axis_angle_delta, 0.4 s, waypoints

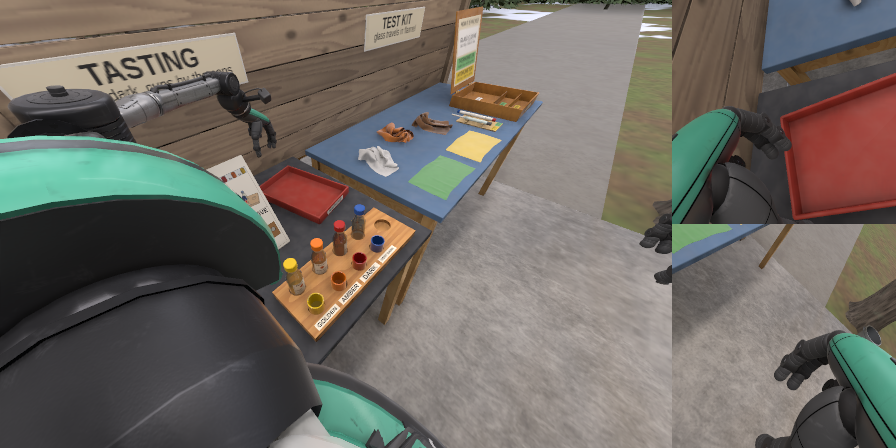R 519 -135 311, 0 0 -100, 99 14 0, 50, tips 15 14 124, 24 79 125, 6 79 126, -10 40 66, -21 39 59. L 393 718 223, -11 -9 -99, -86 -49 13, 66, tips 15 -6 124, 24 -87 125, 6 -87 125, -10 -40 66, -21 -39 60. Base. Head 45 45. Camera 74 58 583, 47 50 -73, 70 -71 -3

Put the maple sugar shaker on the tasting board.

right position: 0.0 0.0 0.0; gripper: 5.0; thumb: 0.0 0.0 0.0; index: 0.0 0.1 0.0; middle: 0.0 0.0 0.0; ring: 0.0 0.0 0.0; little: 0.0 0.0 -0.1
left position: -7.2 5.5 -1.1; rotation: -0.19 -0.04 0.98 12.2; gripper: 6.6; thumb: 0.0 0.0 0.0; index: 0.0 0.0 0.0; middle: 0.0 0.1 0.0; ring: 0.0 0.0 0.0; little: 0.0 0.0 0.0
base: 0.0 0.0 0.0
